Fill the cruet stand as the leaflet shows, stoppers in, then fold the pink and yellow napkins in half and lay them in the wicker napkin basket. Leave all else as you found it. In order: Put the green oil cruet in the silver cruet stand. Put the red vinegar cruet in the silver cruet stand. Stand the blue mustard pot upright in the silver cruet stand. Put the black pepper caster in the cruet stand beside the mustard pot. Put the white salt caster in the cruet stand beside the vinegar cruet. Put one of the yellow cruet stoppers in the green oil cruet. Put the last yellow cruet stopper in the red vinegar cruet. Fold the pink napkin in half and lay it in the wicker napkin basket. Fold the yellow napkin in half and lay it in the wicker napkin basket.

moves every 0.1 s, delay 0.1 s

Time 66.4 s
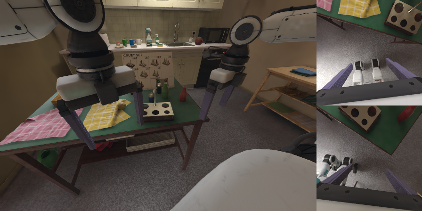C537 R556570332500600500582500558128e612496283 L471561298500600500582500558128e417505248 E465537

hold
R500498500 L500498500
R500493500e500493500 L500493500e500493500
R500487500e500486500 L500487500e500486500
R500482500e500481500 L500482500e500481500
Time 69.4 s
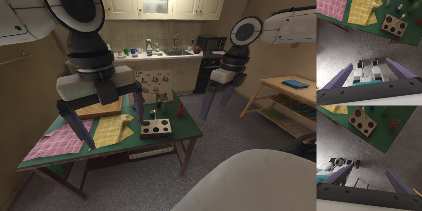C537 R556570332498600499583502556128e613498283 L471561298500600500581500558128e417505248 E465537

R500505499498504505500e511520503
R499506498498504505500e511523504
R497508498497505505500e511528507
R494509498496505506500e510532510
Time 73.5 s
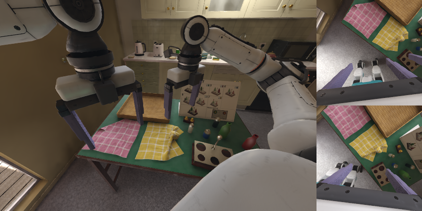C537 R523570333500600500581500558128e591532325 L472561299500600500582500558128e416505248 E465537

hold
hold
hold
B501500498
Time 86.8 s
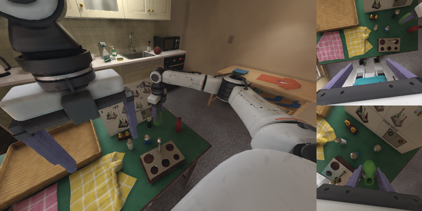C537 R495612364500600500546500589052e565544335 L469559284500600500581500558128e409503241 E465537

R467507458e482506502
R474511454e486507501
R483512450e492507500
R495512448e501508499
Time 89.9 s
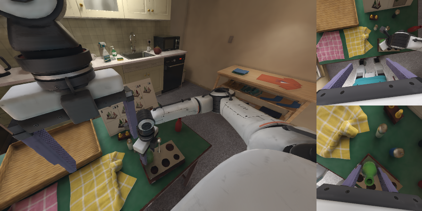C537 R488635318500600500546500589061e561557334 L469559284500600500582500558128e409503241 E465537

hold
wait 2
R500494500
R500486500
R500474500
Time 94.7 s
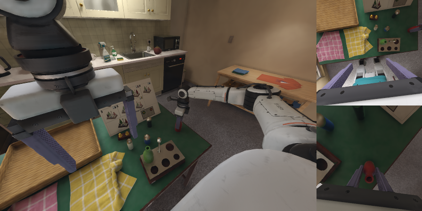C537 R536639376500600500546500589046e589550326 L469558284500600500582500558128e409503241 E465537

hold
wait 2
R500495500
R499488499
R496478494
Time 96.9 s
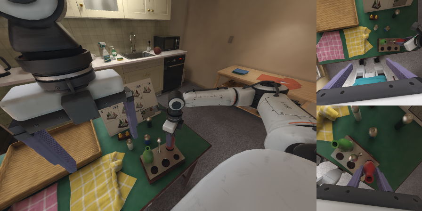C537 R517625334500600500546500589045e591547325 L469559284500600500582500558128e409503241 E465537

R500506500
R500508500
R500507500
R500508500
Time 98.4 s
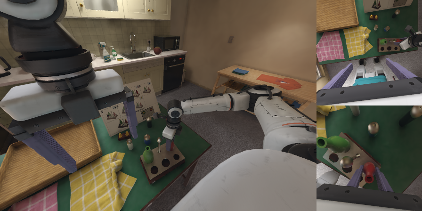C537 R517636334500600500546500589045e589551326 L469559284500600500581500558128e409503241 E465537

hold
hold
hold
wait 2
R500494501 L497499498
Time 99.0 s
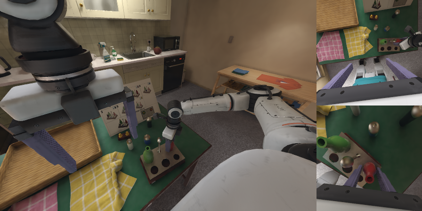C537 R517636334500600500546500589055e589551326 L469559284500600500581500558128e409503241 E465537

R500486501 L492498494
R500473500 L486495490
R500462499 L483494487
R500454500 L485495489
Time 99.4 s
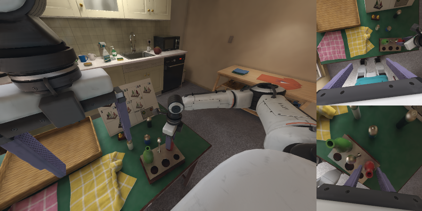C537 R517625334500600500546500589055e591548325 L464557281500600500581500558128e404503237 E465537

R499451501500500499509 L489497493
R490453505 L495499497
R478460510e478489513 L499500499
R466474516e466492517
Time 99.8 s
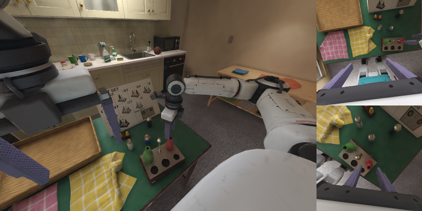C537 R512605337500600500546500589064e586543328 L461557279500600500582500558128e402504235 E465537

R457490520500500500500e457497518
R455507521e456503515
R458520520
R467533517
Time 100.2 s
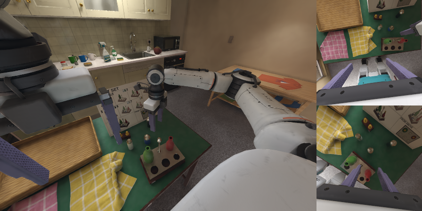C537 R494605345501600499546500589064e567543335 L461556279500600500582500558128e402503235 E465537

R475543513
R481545510
R485541507
R490530505
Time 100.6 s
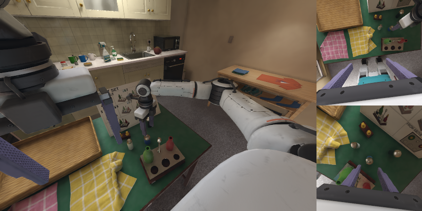C537 R484623350501600500546500589064e557551335 L461556279500600500582500558128e402503235 E465537

R494518503
R498508501
hold
R500500500
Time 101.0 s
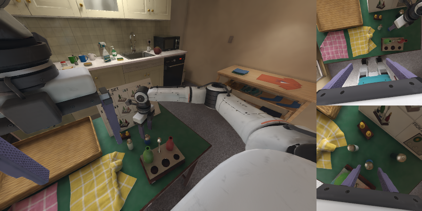C537 R483628351500600500546500589064e556553335 L461556279500600500582500558128e402503235 E465537

hold
R500501500500500500492
R500508500
R500515500
R500523500e497506499
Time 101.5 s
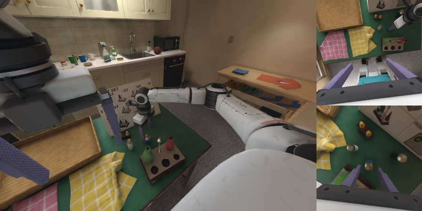C537 R483631351500600500546500589059e555555335 L461556279500600500582500558128e402503235 E465537

R500526500500500500496
R501522500
R501515500
R500507500
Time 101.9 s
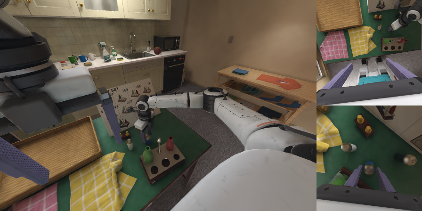C537 R483641351501600500546500589055e554558334 L461556279500600500581500558128e402503235 E465537

hold
hold
R500500500500500500492
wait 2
R500500500500500500492
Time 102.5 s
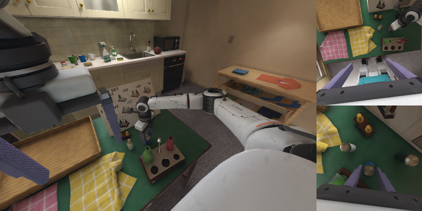C537 R483641351500600500546500589047e554558334 L461556279500600500581500558128e402503235 E465537

hold
R500500500500500500492
hold
R500500500500500500492
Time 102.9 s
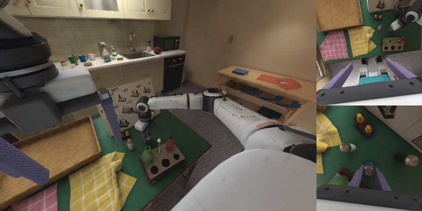C537 R483641351500600500546500589040e554558334 L461556279500600500582500558128e402503235 E465537

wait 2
R500494500
R500486500
R500473500
R500461500
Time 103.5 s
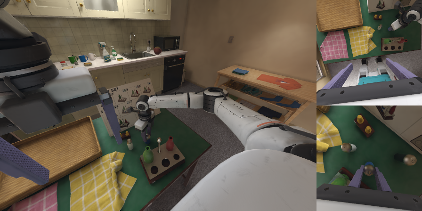C537 R483637350500600500546500589040e555555334 L461556279500600500582500558128e402503235 E465537

R500452500
R500449499e500477504
R498449495e499476503
R496454488499501500500
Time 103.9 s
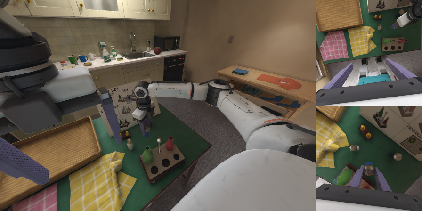C537 R483616350500600500546500589040e556546336 L461556279500600500581500558128e402503235 E465537

R491474473499504500500
R486496459500507499500
R484508452500509500500
R486513451499509500500
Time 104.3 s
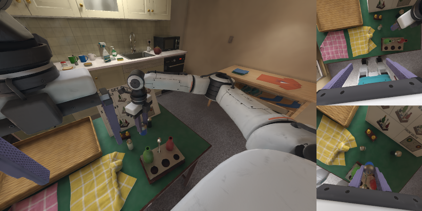C537 R478608337501600500553499585040e552546336 L461556279500600500581500558128e402503235 E465537

R496516452499509500500e491509499
R508518455499509500500e501509499
R525519466499509501500e520508499
R540518479499509500500
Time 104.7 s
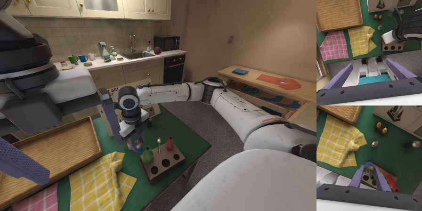C537 R479615317500600500564500577040e553549336 L461556279500600500582500558128e402503235 E465537

R552519489499509499500
R560529495497510497500
R559535500496509497500
R564541499494508492500
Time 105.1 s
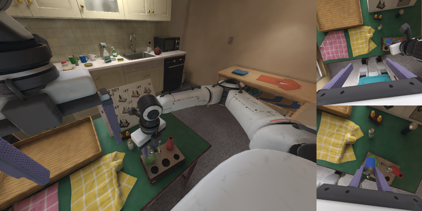C537 R493615314492600505572503569041e574549334 L461557279500600500582499558128e402504236 E465537

R490499504499499501500 B500500500
B500500501
R462470500505495508500 L497499498
R462469500
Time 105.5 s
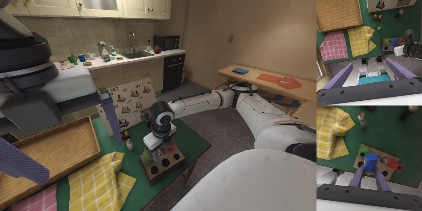C537 R500621313498600501574501567040e572550333 L461556279500600500581500558128e402503234 E465537

hold
R502500502
R503492501
R500484500
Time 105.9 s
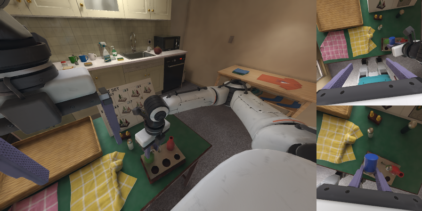C537 R493614313491600504572503570040e570549333 L461556278500600500582500558128e402503234 E465537

R499474500
R500469500
R501474500
R500483500
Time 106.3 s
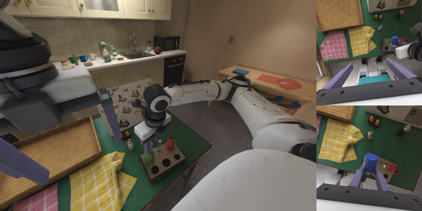C537 R493603313491599505572503570040e569544334 L461556279500600500581500558128e402503235 E465537

R500492500
hold
R500500500
hold
R500500501
R500500505499498499500
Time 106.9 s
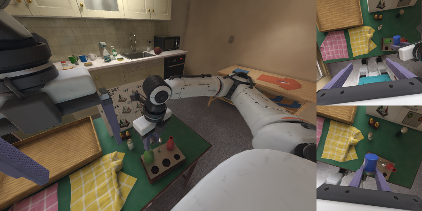C537 R493600313491600504572503570040e569543334 L461556279500600500582500558128e402503235 E465537

R500500510499495497500e500496501
R500500519498491495500
R500500526498488494500
R500500531497485492500
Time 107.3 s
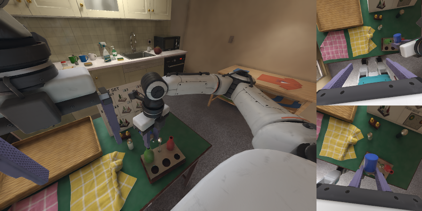C537 R493599319497600501564502577040e568542335 L461556279500600500581500558128e402503235 E465537

R500500534497484492500
R500500534498483492500
R501501534498483492500
R502503535498483491500
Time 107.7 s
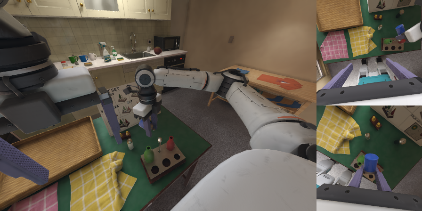C537 R493599334509600496543499590040e560541336 L461556279500600500582500558128e402503235 E465537

R503506534497483491500e480491502
R505510532498484492500e482489502
R507515531499486493500e487497500
R509522529500488494500e489504500
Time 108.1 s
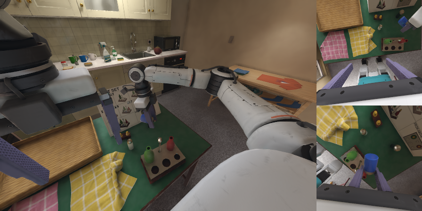C537 R495603348523597495520500598040e552539336 L461557279500600500582500558128e402504235 E465537

R512527527500489495500
R514531523501490496500
R515534518501491496500 L501500500
R516534516501491496500
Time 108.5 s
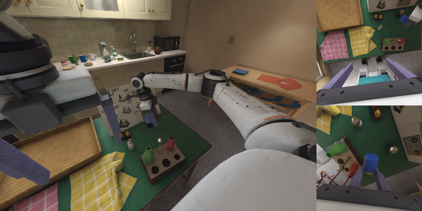C537 R500616359531595499505500600040e550544336 L461557279500600500581500558128e402504235 E465537

R516535515501490496500
R516535514501490495500
R516534514501491495500
R515534514501491496500
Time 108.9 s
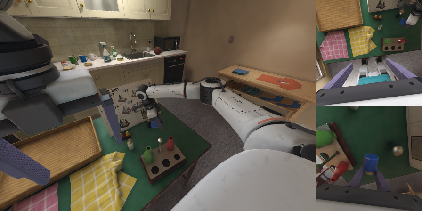C537 R508631366538592504490499599040e549551335 L461557279500600500581500558128e402504235 E465537

R514532513501491496500
R511524510500493497500
R507515507500496498500
R503506504
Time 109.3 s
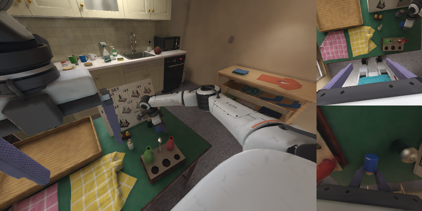C537 R513644371542590509479500598040e548556334 L461557279500600500581500558128e402504235 E465537

hold
R500500499
hold
R500501500500499500500
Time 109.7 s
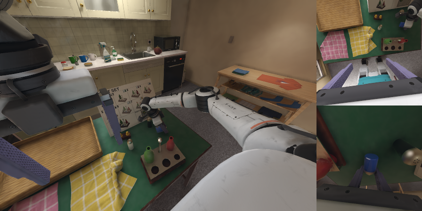C537 R514645371543590510478500598040e548556334 L461557279500600500582500558128e402504235 E465537

R500504500
R500507499
R500508500
R500508500
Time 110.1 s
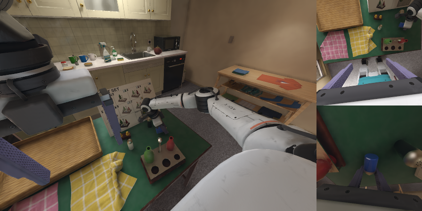C537 R514647371543590510477500597040e547557334 L461557279500600500582500558128e402504235 E465537

R500507500
R499505500500500501514
R499503500
hold
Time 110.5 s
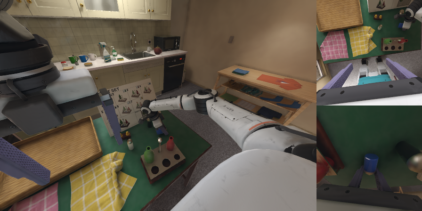C537 R514649371542590510477500597040e547558334 L461557279500600500582500558128e402504235 E465537

hold
hold
hold
hold
R500501500499499502500
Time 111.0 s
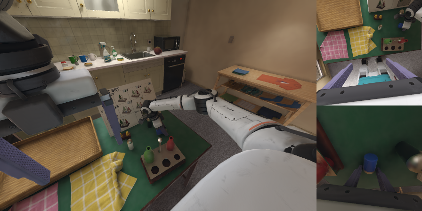C537 R514649371542590510477500597054e547558334 L461557279500600500582500558128e402504235 E465537

R500500500498499505500
R499500499498500509500
R498500499497500513500
R498499499496500516500
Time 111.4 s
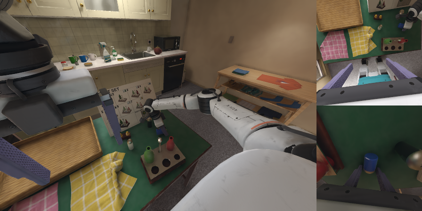C537 R513650371533594508477500597054e555557334 L461557279500600500582500558128e402504235 E465537

R497499500496500517500
R497500500495500517500
R497501499495500518500
R497500499496500518500
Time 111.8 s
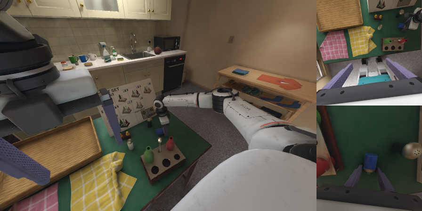C537 R512649371508600501476501597054e569557332 L461557279500600500582500558128e402504235 E465537

R497500499496499518500 L500500500
R496499500495499518500
R497498499495500517500
R497498499496500517500
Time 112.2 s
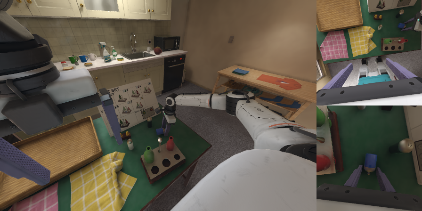C537 R510649370480598494475501597054e579558329 L461557279500600500582500558128e402504235 E465537

R497499499496500518500
R498499500495500518500
R498498500495500517500e509506494
R497497499496499517500
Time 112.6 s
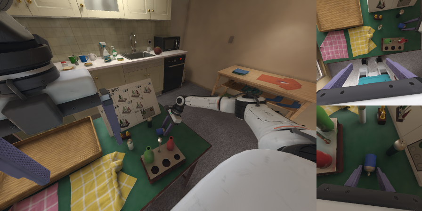C537 R509649370455589488475501597054e585561325 L461557279500600500582500558128e402504235 E465537

R497497499496499518500
R498498499496500517500
R498498499497500514500
R498498500498500510500
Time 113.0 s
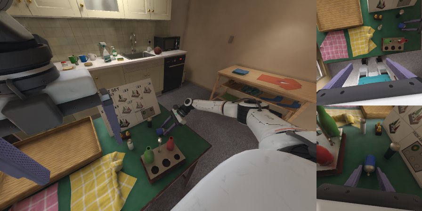C537 R508647370435574483475500597054e587566323 L461557279500600500581500558128e402504235 E465537

R498499500498500506500
hold
hold
R500500499
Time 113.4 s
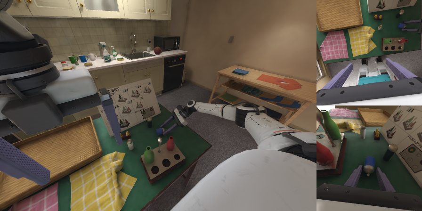C537 R508647370429568481475500597054e586568322 L461557279500600500581500558128e402504235 E465537

R500502499
R500504499
hold
hold
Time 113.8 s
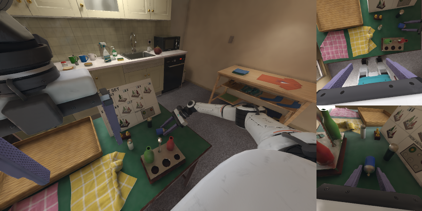C537 R508648370429568482475500597054e586568322 L461557279500600500582500558128e402504235 E465537

R500500500500500499492
hold
hold
hold
